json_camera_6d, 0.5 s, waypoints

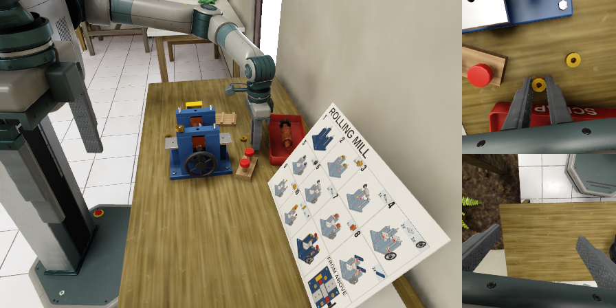R -218 29 425, 0 78 62, 2 -62 78, 128. L 81 -35 1007, 0 78 62, -15 -62 77, 21. Base. Camera 1424, 0 -79 -62
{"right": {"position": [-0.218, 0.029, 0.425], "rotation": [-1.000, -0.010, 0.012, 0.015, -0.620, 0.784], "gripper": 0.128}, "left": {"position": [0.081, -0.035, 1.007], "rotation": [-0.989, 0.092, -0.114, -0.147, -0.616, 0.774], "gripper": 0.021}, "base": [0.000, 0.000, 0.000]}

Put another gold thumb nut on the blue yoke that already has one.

{"right": {"position": [-0.219, 0.029, 0.425], "rotation": [-1.000, -0.010, 0.012, 0.015, -0.621, 0.784], "gripper": 0.128}, "left": {"position": [0.011, -0.113, 0.866], "rotation": [-0.747, 0.414, -0.521, -0.665, -0.463, 0.586], "gripper": 0.012}, "base": [0.000, 0.000, 0.000]}
